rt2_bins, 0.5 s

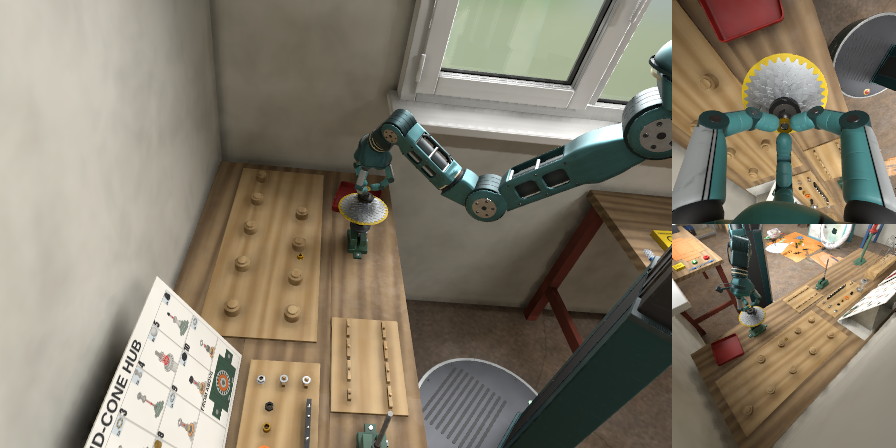R 590 104 208, 0 0 -100, -95 31 0, 16, tips 0 -15 137, 14 8 137, -14 8 137. Base. Camera 76 927 914, 44 -61 -66, -74 -66 11

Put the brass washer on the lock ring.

0 128 128 121 128 128 128 254 128 128 128 128 128 128 128 128 128 128 128 128
